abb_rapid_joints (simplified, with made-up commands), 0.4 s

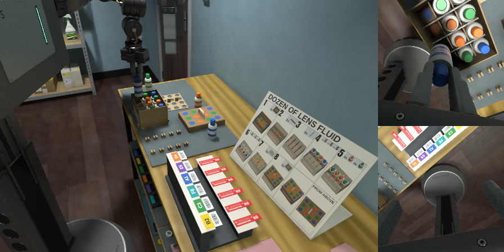R joints 151 -3 -146 91 -27 60 -172, 521 -83 562, 0 0 -100, 0 -100 0, 110. L joints 82 79 -96 144 -83 -12 49, 281 423 237, 0 0 -100, 96 -27 0, 21. Torso joints 886. Base. Camera 599 -632 730, -7 81 -58, 100 9 1
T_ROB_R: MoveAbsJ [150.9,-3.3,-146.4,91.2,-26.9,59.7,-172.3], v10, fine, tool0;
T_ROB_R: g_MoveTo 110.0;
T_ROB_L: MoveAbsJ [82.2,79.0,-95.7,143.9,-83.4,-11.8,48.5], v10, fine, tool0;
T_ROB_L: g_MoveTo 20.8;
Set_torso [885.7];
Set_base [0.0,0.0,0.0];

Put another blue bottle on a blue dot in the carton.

T_ROB_R: MoveAbsJ [151.1,-3.2,-146.1,91.1,-27.3,59.9,-172.5], v10, fine, tool0;
T_ROB_L: MoveAbsJ [104.7,69.9,-124.9,144.1,-73.0,-13.9,53.2], v300, fine, tool0;
T_ROB_L: g_MoveTo 0.0;
Set_torso [883.6];
